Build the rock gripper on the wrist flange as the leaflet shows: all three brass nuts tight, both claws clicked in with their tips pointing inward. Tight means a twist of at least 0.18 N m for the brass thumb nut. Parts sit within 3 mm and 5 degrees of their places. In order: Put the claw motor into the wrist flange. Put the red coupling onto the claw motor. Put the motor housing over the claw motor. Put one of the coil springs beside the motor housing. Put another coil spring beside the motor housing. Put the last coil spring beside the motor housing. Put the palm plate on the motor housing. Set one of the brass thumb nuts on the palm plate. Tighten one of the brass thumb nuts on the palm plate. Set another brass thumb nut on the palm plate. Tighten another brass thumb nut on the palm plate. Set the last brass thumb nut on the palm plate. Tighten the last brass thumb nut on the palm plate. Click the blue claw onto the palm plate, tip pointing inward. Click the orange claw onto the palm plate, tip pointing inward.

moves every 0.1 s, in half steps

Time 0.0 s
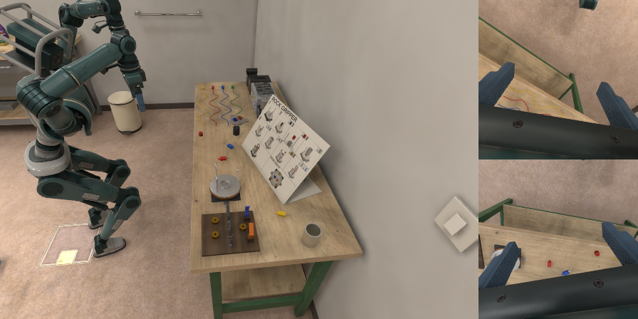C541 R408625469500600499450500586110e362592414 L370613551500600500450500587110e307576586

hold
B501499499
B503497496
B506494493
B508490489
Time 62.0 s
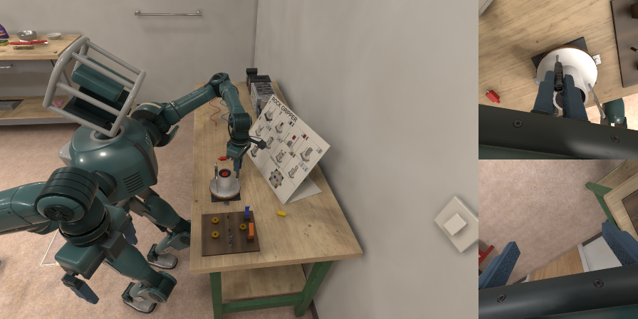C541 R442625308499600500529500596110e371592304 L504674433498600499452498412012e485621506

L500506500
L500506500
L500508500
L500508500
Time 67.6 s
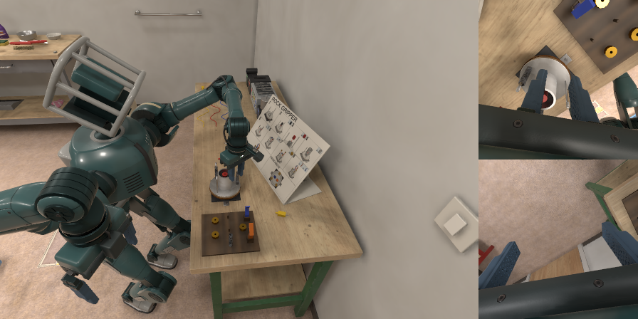C541 R442625308499600500529500596110e371592304 L502666410500600502421501438030e491614486

L492528395498554500500
L492528395498554500500
L492528395498554500500
L492528395498556500500
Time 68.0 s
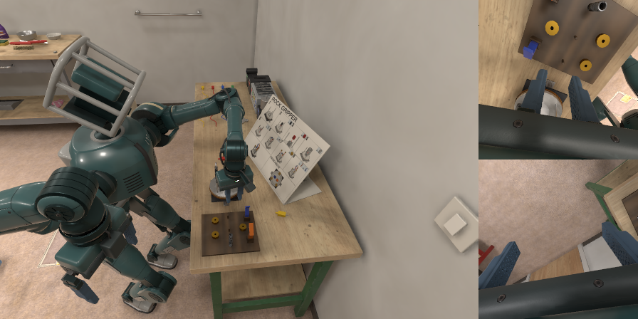C541 R442625308499600500529500596110e371592304 L500671389500600502404500473030e494618465

L492528395498554500500
L493526403498550500500
L494526413498546498500
L497528438498534498500
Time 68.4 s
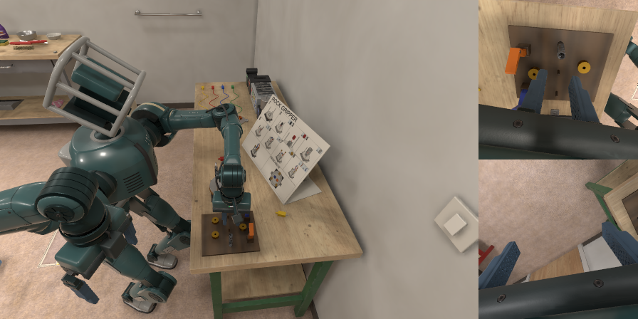C541 R442625308499600500529500596110e371592304 L498677369500600501400500508030e492623445

L499532462498520500500
L501528484
L500524496
hold
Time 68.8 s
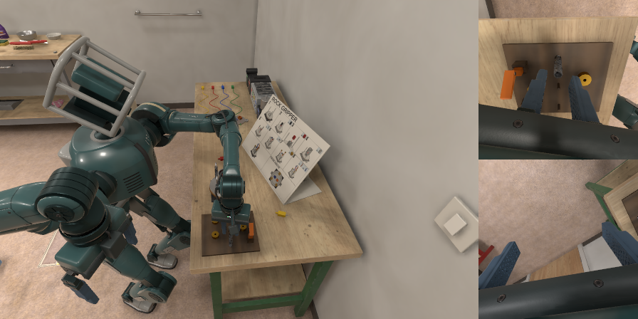C541 R442625308499600500529500596110e371592304 L498682366500600501401500514030e492627441

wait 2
L500500500
L500502500
L500514500
L500528502
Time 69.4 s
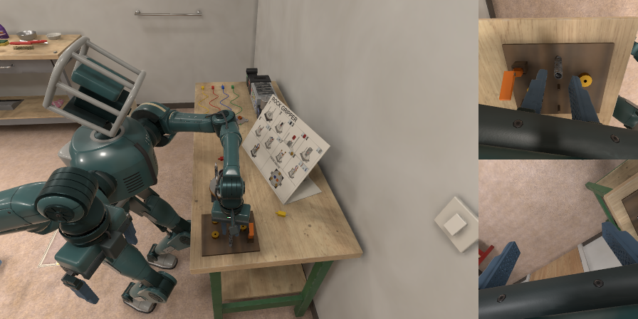C541 R442625308499600500529500596110e371592304 L498683366500600500401500513030e492627441

L500534502
L500532502
L500524500
L500518502
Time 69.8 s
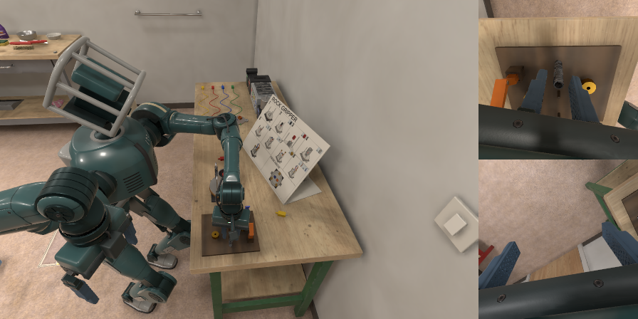C541 R442625308499600500529500596110e371592304 L498690366500600501401500513030e493630441

hold
L500502500
hold
L500500498500500500477
